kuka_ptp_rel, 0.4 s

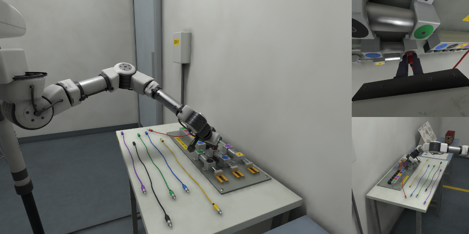R joints -32 104 116 93 -54 -66 -102, 911 -16 913, 62 32 -71, -43 90 2, 12. Torso joints 674. Base. Camera 431 -699 1335, 37 87 -33, 92 -38 1

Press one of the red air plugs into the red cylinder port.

PTP_REL {A1 0.03, A2 -0.04, A3 0.02, A4 -0.08, A5 -0.01, A6 0.03, A7 0.04}
GRIP(28.5)
